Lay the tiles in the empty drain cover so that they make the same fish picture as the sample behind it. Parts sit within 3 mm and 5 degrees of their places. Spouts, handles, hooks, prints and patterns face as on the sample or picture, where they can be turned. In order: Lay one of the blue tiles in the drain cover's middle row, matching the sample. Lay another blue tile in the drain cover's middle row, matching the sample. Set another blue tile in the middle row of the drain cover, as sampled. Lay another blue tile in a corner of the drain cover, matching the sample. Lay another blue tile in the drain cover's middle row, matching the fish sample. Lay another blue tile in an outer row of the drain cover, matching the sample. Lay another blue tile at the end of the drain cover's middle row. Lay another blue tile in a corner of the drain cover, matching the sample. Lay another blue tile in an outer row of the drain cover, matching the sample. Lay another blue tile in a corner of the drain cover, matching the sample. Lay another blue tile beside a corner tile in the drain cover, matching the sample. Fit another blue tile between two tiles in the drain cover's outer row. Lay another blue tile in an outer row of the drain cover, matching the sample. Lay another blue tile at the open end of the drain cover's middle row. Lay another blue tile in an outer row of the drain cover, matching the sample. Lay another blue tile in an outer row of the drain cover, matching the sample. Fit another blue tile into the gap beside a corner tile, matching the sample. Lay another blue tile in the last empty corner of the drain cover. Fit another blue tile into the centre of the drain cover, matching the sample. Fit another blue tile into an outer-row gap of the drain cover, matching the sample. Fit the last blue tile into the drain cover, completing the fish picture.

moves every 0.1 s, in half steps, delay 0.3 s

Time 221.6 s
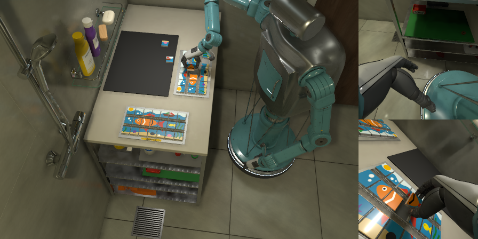C557 R515841556499600500400499510036t515521625i521572625m504572625e544765621 L605936461523575562581450530096t515512623i521394624m504394625e663835445

hold
R497510499502498499500
R497522499502496499500
R499526498
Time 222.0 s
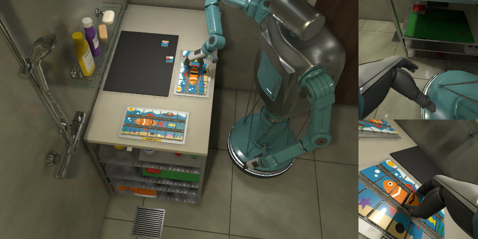C557 R518843555500600500401500512036t515521625i521572625m504572625e544767620 L605936461523575562581450530096t515512623i521394624m504394625e663835445

R500522500
R500514500
hold
hold
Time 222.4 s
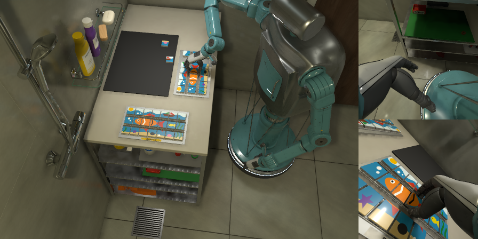C557 R518847555500600500401500510036t515521625i521572625m504572625e543768619 L605936461523575562581450530096t515512623i521394624m504394625e663835445

hold
Rt500506499i500497499m500498499
R500506500t500501500i500501500m500501500
R500504500t500499500
R501500502t500499500i500502500m500502500
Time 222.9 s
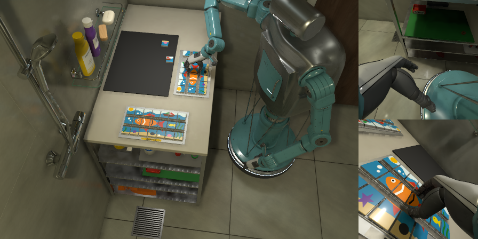C557 R518848555500600501401499510035t515521625i521571625m504571625e543769619 L605936461523575562581450530096t515512623i521394624m504394625e663835445

R501482502t500498500i500502500m500503501
R498460501499502498500t500498500i500503500m500504500e505478506
R493452504500514500500t500497500i500503500m500503500e500476500
R485458510500526500500t500499500e496480495
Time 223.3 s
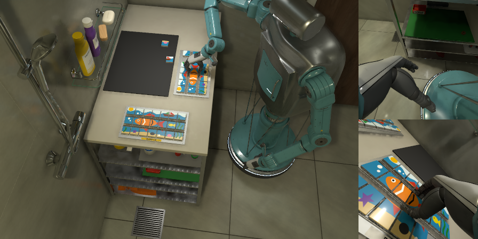C557 R518848555500600501401500510039t515519625i521573625m504572625e543769619 L605936461523575562581450530096t515512623i521394624m504394625e663835445

R477472516500534500500e493486490
R469484519500538500500
R468492520500540500500
R468498520500540500500
